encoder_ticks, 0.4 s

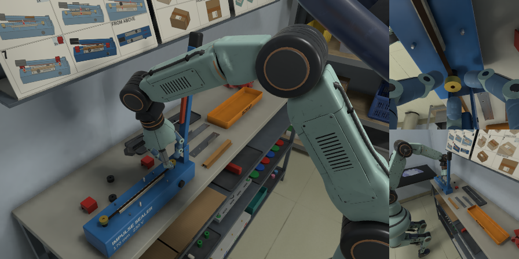R joints -8 20 89 -18 69 63, 479 2 938, -9 -27 -96, 68 -72 14, 28, tips 0 -22 146, 19 11 146, -19 11 146. Torso joints 165. Base. Camera 51 494 1489, 47 -68 -57, -82 -58 1
1955,2270,3057,1845,2834,2768,28,0,-22,146,19,11,146,-19,11,146,165,0,0,2048

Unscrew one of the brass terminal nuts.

2007,2341,2934,1959,2964,3157,28,0,-22,147,19,10,146,-20,11,146,165,0,0,2048
